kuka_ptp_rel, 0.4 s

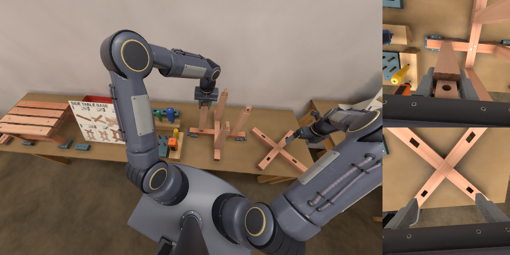R joints 3 46 -28 77 1 53 -42, 533 -396 214, 0 0 -100, 32 -95 0, 100. L joints -7 33 9 94 -28 61 48, 483 141 311, 0 0 -100, 30 -95 0, 38. Torso joints 578. Base. Camera 36 26 856, 47 20 -86, 40 -92 0

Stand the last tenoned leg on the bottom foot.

L: PTP_REL {A1 0.02, A2 0.69, A3 -0.36, A4 0.78, A5 -0.35, A6 -1.45, A7 0.67}
L: GRIP(0.0)
